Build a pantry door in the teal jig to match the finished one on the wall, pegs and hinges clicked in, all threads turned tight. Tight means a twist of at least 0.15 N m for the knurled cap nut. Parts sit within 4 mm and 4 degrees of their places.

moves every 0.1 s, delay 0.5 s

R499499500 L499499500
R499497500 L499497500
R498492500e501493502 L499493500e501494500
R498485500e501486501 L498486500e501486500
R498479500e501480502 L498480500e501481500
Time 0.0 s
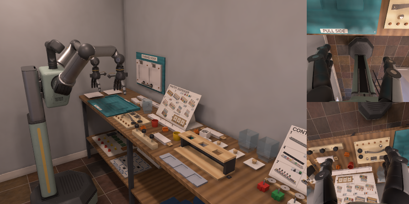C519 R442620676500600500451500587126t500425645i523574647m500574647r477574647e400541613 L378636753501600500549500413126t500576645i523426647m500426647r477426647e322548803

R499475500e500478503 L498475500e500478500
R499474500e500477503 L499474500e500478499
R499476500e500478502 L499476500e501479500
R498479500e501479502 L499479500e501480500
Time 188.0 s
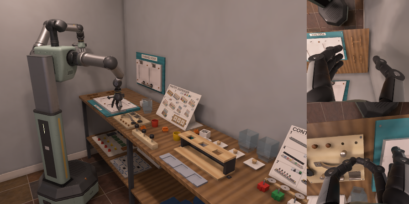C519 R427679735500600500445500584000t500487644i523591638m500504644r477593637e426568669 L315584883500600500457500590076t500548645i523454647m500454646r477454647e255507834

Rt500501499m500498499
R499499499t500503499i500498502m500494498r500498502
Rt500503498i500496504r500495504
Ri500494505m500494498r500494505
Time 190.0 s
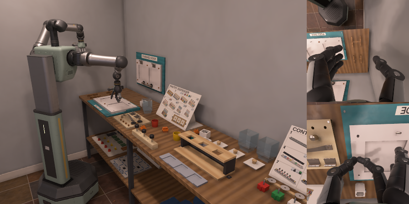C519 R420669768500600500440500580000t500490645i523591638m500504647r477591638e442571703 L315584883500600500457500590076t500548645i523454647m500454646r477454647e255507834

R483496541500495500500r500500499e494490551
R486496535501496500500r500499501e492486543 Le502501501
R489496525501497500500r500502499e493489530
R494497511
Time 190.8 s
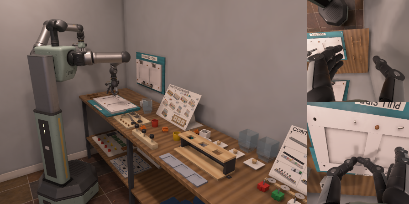C519 R407666804500600500430500571000t500490645i523591638m500504647r477589640e441566745 L315584883500600500457500590076t500548645i523454647m500454646r477454647e254506834

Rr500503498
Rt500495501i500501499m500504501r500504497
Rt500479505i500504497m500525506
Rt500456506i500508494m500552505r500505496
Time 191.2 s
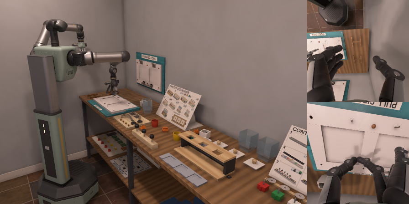C519 R406666804500600500429500571000t500490645i523591638m500504647r477594637e441566745 L315583882500600500457500590076t500548645i523454647m500454646r477454647e254506834

Rt500442501i500510492m500559501r500504496
Rt500451496m500543497r500504496
Ri500505496m500529493r500504496
Rt500483494m500514495r500504496
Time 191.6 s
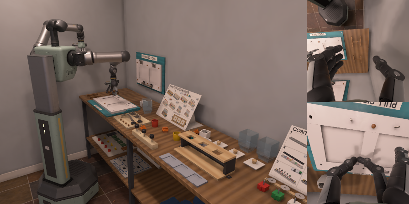C519 R406666804500600500429500571000t500488645i523592638m500506647r477596635e441566745 L315584883500600500457500590076t500548645i523454647m500454646r477454647e254506834

Rt500491496r500504496
Rt500495498
B496499499
Rt500500499r500507494 B488497497
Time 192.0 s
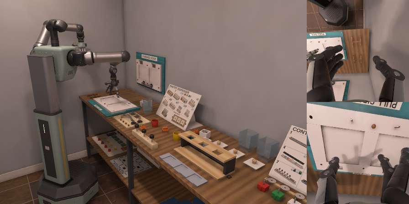C519 R407666804500600500429500571111t500435649i523601630m500564651r477598633e441566745 L315584883500600500457500590076t500548645i523454647m500454646r477454647e254506834

B478495494
Rr500504496 B468493492
B459491489
Rt500499500 B451490487
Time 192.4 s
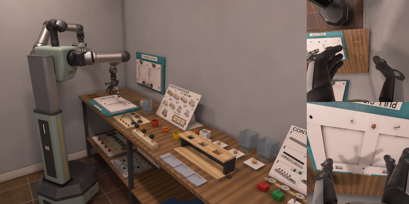C519 R407666804500600500429500571126t500424645i523603629m500574647r477598634e440566745 L315584883500600500457500590076t500548645i523454647m500454646r477454647e254506834

B445489485
B440487484
B436486483
B434486483
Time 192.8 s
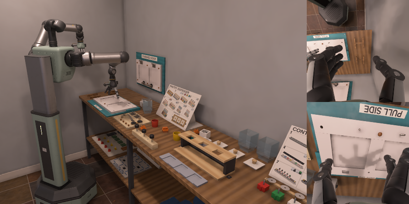C519 R405666791500600500431500572126t500425645i523603629m500574647r477602629e439566734 L315584872500600500459500591076t500548645i523454647m500454646r477454647e253506826

B434487482
B435487482
B438487483
B441487485
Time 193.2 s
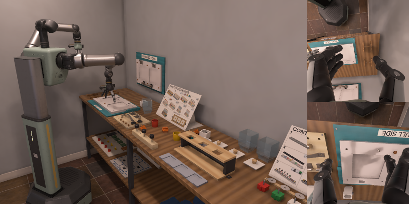C519 R402666761500600500434500575126t500424645i523603629m500574647r477602629e433566705 L316584846500600500463500593076t500548645i523454647m500454646r477454647e252506805

B447489486
B454490487
B461492489
B470493492
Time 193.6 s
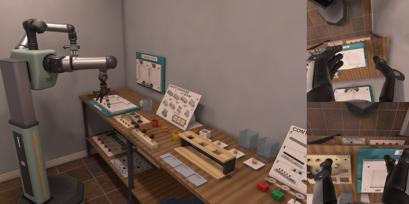C519 R396666723500600500439500579126t500424645i523603629m500574647r477602629e422566661 L314583812500600500469500595076t500548645i523454647m500454646r477454647e249506772

B480496495
B490498498
hold
R499500502
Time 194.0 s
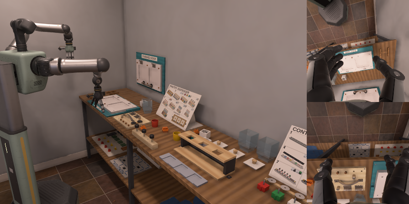C519 R391666700500600500442500581126t500424645i523603629m500574647r477602629e416566640 L313583793500600500472500596076t500548645i523454647m500454646r477454647e247507757

hold
hold
hold
hold
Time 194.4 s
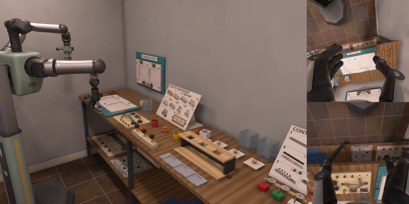C519 R389666692500600500443500582126t500424645i523603629m500574647r477602629e412566629 L312583785500600500474500596076t500548645i523454647m500454646r477454647e245507748

hold
hold
hold
hold
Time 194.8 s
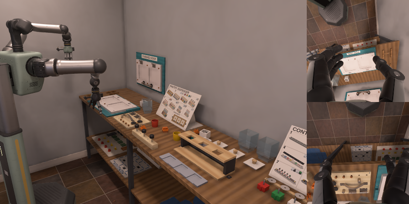C519 R389666693500600500443500582126t500424645i523603629m500574647r477602629e412566629 L312584786500600500474500596076t500548645i523454647m500454646r477454647e244506749

L498500499
R499502499e500504502 L498502498e503504500
R499506499e500507502 L498506498e503508500
R499509499e500511502 L498509499e504512500
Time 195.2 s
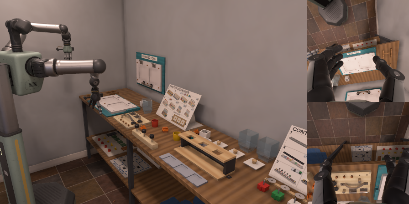C519 R389666692500600500443500582126t500424645i523603629m500574647r477602629e412566629 L312584786500600500474500596076t500548645i523454647m500454646r477454647e244506748

R499512500e500514502 L499512500e504515500
R499515500e500517502 L499516500e504517500
R499518500e500519502 L498519499e503520501
R499520499e500521502 L498521499e503522501
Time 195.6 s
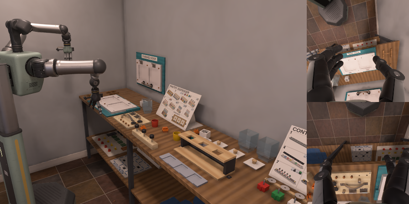C519 R389667692500600500443500582126t500424645i523603629m500574647r477602629e412568629 L312585785500600500474500596076t500548645i523454647m500454646r477454647e244508748

R498524499e500523502 L498524499e503524502
R498525499e500524503 L498525499e502525503
R499523500e500523503 L499523499e503524502
R499520500e500522502 L499520499e503522500
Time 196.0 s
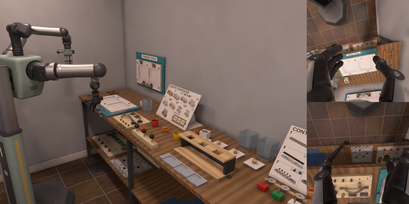C519 R389674693500600500443500582126t500424645i523603629m500574647r477602629e412575629 L312592786500600500474500596076t500548645i523454647m500454646r477454647e244515749

R499518500e500520501 L499519499e503521500
R499518499e500520502 L498519499e503521501
R499519499e500520502 L498520499e503522501
R499520500e500521502 L498520500e503522501
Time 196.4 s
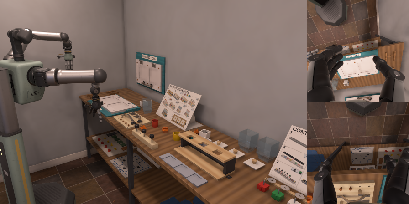C519 R389685692500600500443500582126t500424645i523603629m500574647r477602629e412585629 L312603786500600500474500596076t500548645i523454647m500454646r477454647e244525749

R499519500e500520502 L499519500e503521500
R499518500e500520502 L499518499e503520500
R499518500e500519502 L499518499e503520500
R499518499e500519502 L498518499e503520500
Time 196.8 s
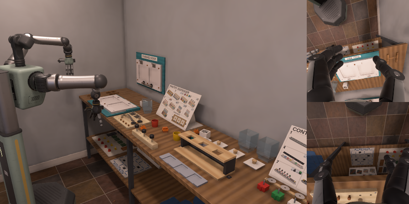C519 R389694692500600500443500582126t500424645i523603629m500574647r477602629e412594629 L312612786500600500474500596076t500548645i523454647m500454646r477454647e244534749

R499518499e500520501 L498519499e503521500
R499520500e500522502 L498521499e503522501
R499518500e500520502 L499519500e503521500
R499517500e500519501 L499517500e504520500
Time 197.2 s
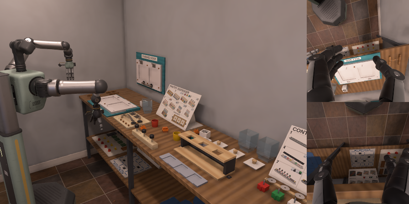C519 R389702692500600500443500582126t500424645i523603629m500574647r477602629e412600629 L312619786500600500474500596076t500548645i523454647m500454646r477454647e244540749

R499518499e500519501 L499518499e503520500
R499519499e500520502 L498519499e503521500
R499520500e500521502 L498520499e503522501
R499520500e500521502 L499521499e503522501
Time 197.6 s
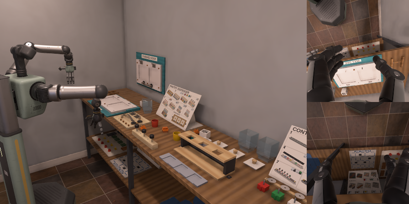C519 R389711692500600500443500582126t500424645i523603629m500574647r477602629e412609629 L312628786500600500474500596076t500548645i523454647m500454646r477454647e244549749

R499519500e500521501 L499520500e503522501
R499518500e500520501 L499519500e503521500
R499518499e500520501 L499518499e503521500
R499520499e500520502 L498520499e503521500
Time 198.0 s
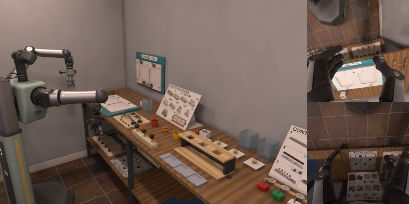C519 R389719692500600500443500582126t500424645i523603629m500574647r477602629e412617629 L312636786500600500474500596076t500548645i523454647m500454646r477454647e244557749

R500520499e500521502 L498520499e503522500
R500520500e500522501 L499520499e503522500
R499520500e500522501 L499520499e503522501
R499519500e500520502 L499519499e503521500
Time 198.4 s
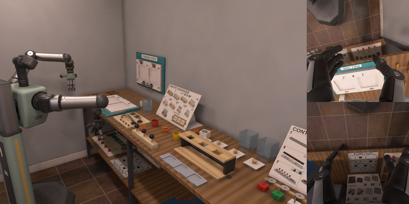C519 R389728693500600500443500582126t500424645i523603629m500574647r477602629e412626629 L312645786500600500474500596076t500548645i523454647m500454646r477454647e244566749

R499519500e500520502 L499520500e503522501
R499520499e500521501 L499520500e503522501
R499519499e500521501 L498520500e502521500
R499518500e500520501 L499519499e502521500
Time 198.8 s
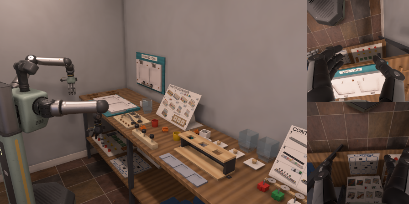C519 R389737692500600500443500582126t500424645i523603629m500574647r477602629e412635629 L312654786500600500474500596076t500548645i523454647m500454646r477454647e244575749

R499519500e500520502 L499519499e503521500
R499520500e500521502 L499520499e503522501
R500520500e500521501 L499520499e502522500
R500520500e500521501 L498521500e502522500
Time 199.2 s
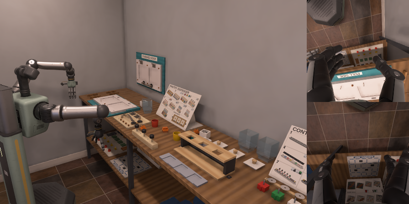C519 R389747692500600500443500582126t500424645i523603629m500574647r477602629e412646629 L312665786500600500474500596076t500548645i523454647m500454646r477454647e244586749

R499519499e500521501 L498520500e503522500
R499517499e500520501 L499517499e503521499
R499514500e500519500 L499514499e504520498
R499510500e500514501 L499510499e504515498
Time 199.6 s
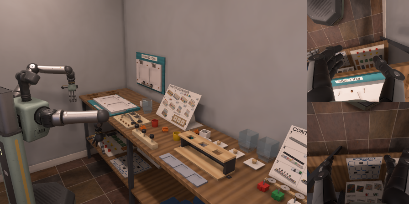C519 R389756692500600500443500582126t500424645i523603629m500574647r477602629e412655629 L312673786500600500474500596076t500548645i523454647m500454646r477454647e244595749

R499507499e500509501 L499507500e503510499
R500504499 L499504500
hold
R499501500
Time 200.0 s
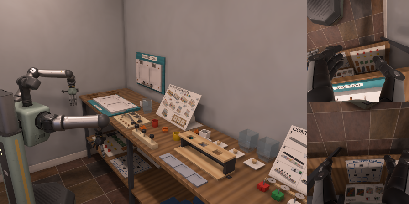C519 R389763692500600500443500582126t500424645i523603629m500574647r477602629e412664629 L312681786500600500474500596076t500548645i523454647m500454646r477454647e244604749

hold
hold
hold
hold
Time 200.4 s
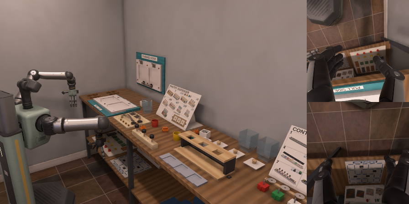C519 R389765692500600500443500582126t500424645i523603629m500574647r477602629e412666629 L312683786500600500474500596076t500548645i523454647m500454646r477454647e245606748

R499502500e500504501 L499503499e503505500
R499506500e500508501 L499507499e503509500
R500511500e500512501 L499511500e503513500
R500515500e500516501 L499515500e502516501
R499519499e500520501 L499519500e502520501
R499522499e500522501 L499523499e502523502
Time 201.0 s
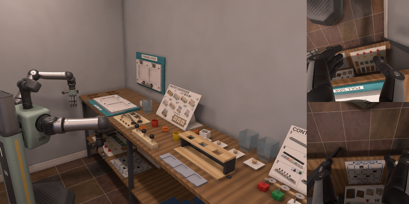C519 R389766692500600500443500582126t500424645i523603629m500574647r477602629e412666629 L312684786500600500474500596076t500548645i523454647m500454646r477454647e245606748

R499526499e500524502 L499526499e501525503
R500523500e500523502 L499523499e502524502
R500520500e500522501 L499521500e502522501
R499519500e500521501 L499520499e502521501
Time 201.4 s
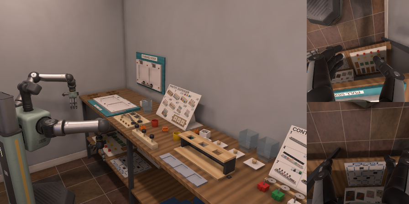C519 R389772692500600500443500582126t500424645i523603629m500574647r477602629e412671629 L312689786500600500474500596076t500548645i523454647m500454646r477454647e245611748

R499519500e500520501 L499519499e502521500
R499519500e500520501 L499519500e502522500
R500520500e500521501 L499520500e502522501
R500519500e500521501 L499520499e502521501
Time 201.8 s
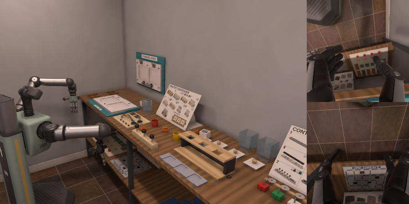C519 R389783692500600500443500582126t500424645i523603629m500574647r477602629e412683629 L312701786500600500474500596076t500548645i523454647m500454646r477454647e244623749

R499518500e500520501 L499519499e502520500
R499517500e500519501 L499518499e502520500
R500518500e500519501 L499518500e502520500
R500518500e500520501 L499518500e502521500
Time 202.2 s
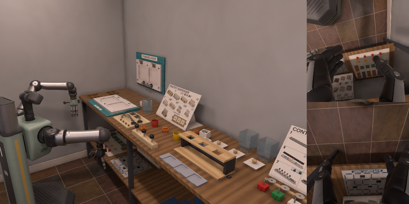C519 R389793692500600500443500582126t500424645i523603629m500574647r477602629e412692629 L312710786500600500474500596076t500548645i523454647m500454646r477454647e244632749

R499520499e500521501 L499520500e502521500
R499519499e500520501 L499520499e502521500
R499520500e500521501 L499520499e502522501
R500520500e500521501 L499520499e502522501
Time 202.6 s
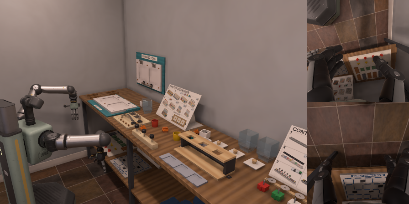C519 R389801692500600500443500582126t500424645i523603629m500574647r477602629e412701629 L312719786500600500474500596076t500548645i523454647m500454646r477454647e244641749

R500519500e500520501 L499519500e502521500
R500520500e500521501 L499520500e502522501
R499520500e500521501 L499520500e502522501
R499519500e500521501 L499519500e502521500
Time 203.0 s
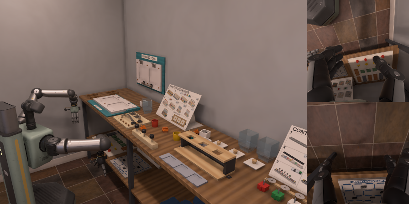C519 R389810692500600500443500582126t500424645i523603629m500574647r477602629e412709629 L312728785500600500474500596076t500548645i523454647m500454646r477454647e244650749

R499518500e500520501 L499519499e502520500
R500518499e500520501 L499519499e502520500
R500518499e500520501 L499519500e502521500
R500519500e500521501 L499519500e502522500
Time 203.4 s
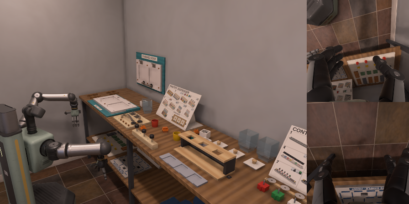C519 R389818692500600500443500582126t500424645i523603629m500574647r477602629e412716629 L312736786500600500474500596076t500548645i523454647m500454646r477454647e244656749

R499518500e500521501 L499518499e502521499
R499515500e500519500 L500515499e503520498
R500511500e500514500 L500511500e503515498
R500506500e500508501 L499506500e503509499
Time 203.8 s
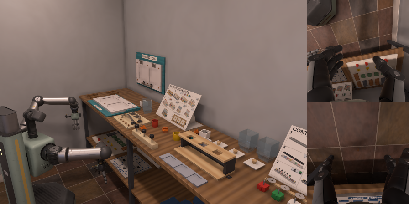C519 R389827692500600500443500582126t500424645i523603629m500574647r477602629e412727629 L312745786500600500474500596076t500548645i523454647m500454646r477454647e244667749

L499502500
hold
hold
hold
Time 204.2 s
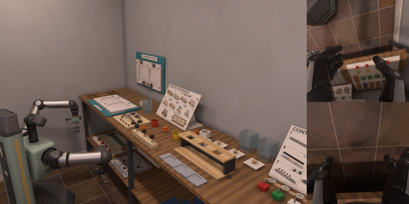C519 R389834692500600500443500582126t500424645i523603629m500574647r477602629e412735629 L312752786500600500474500596076t500548645i523454647m500454646r477454647e245675748

R500504499500493500500t500503500m500498500
R500508500500484500500t500506500m500494500
R500511500500477501500t500509500m500491500
R500513500500473501500t500511500m500490500
R500514500499470501500t500511500m500489500
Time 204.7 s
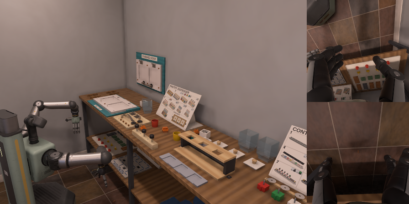C519 R389835692500600500443500582126t500424645i523603629m500574647r477602629e412735629 L312753786500600500474500596076t500548645i523454647m500454646r477454647e245676748

R500515500499469501500t500509500m500489500e499502512
R501515500499469500500t500507500m500489500
R501515500500469500500t500506500m500489500
R500515500499469501500t500506500m500489500
